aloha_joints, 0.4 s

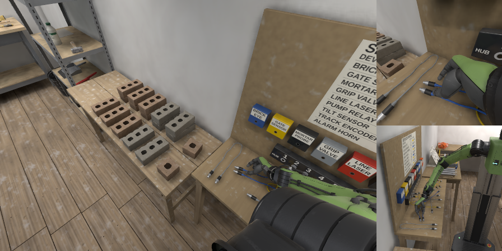R joints -35 53 75 -2 118, 313 -537 865, 45 35 -82, 53 -85 -7, 15, tips 15 26 124, 15 68 125, 6 44 74, -10 40 66. Torso joints 867. Base. Head -34 46. Camera 117 -46 1624, 58 -39 -72, -56 -83 0
[-0.618, 0.929, 1.313, -0.031, 2.053, 0.16, 0.015, 0.026, 0.124, 0.015, 0.068, 0.125, 0.006, 0.044, 0.074, -0.010, 0.040, 0.066, 0.867, 0.000, 0.000, 0.000, -0.599, 0.800]

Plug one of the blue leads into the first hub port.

[-0.617, 0.928, 1.301, -0.005, 2.034, 0.15, 0.014, 0.025, 0.124, 0.015, 0.068, 0.125, 0.006, 0.044, 0.074, -0.010, 0.040, 0.066, 0.867, 0.000, 0.000, 0.000, -0.599, 0.800]
